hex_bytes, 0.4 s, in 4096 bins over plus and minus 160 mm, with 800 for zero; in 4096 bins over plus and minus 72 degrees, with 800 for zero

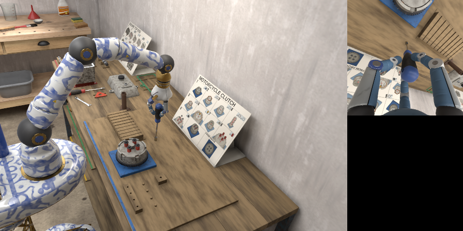R -14 715 1094, -5 99 10, -52 -11 85, 29, tips 0 -17 147, 23 10 148, -22 10 149. Base. Camera 919, 4 56 83, 100 -7 0

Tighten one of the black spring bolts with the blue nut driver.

800800800800800800C1D8008008007FC8197FA7FE8127FA800800800
